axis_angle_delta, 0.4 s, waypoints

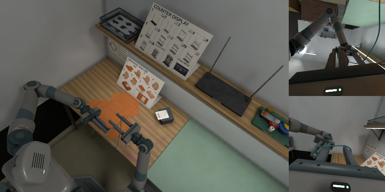R 519 13 1243, 2 100 1, 100 -2 0, 53. L 441 3 1211, -2 -100 -6, 95 -1 -31, 11. Base. Camera 137 -395 2308, 49 29 -82, 64 -76 11

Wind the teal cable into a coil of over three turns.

right position: 0.0 0.0 0.0; rotation: 0.67 0.11 0.73 0.7
left position: 3.3 -0.1 -1.6; rotation: -0.22 -0.97 0.05 14.3; gripper: 0.0
base: 0.0 0.0 0.0
